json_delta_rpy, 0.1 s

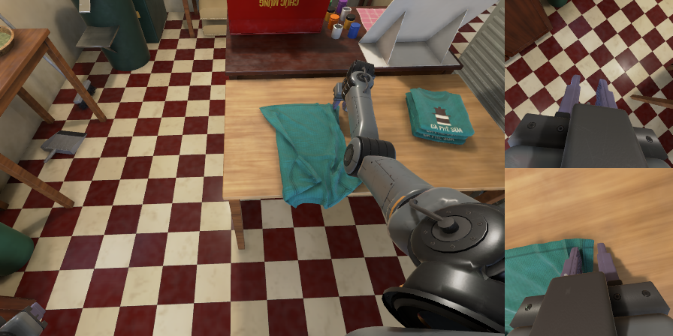R 378 -859 809, 17 -26 -95, -82 -57 1, 28. L 556 223 942, 57 -2 -82, -10 -99 -5, 28. Base. Head -52 58. Camera 202 -54 1506, 33 -42 -85, -79 -62 0

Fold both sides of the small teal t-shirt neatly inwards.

{"right": {"position": {"x": 0.0, "y": -0.1, "z": 1.0}}}
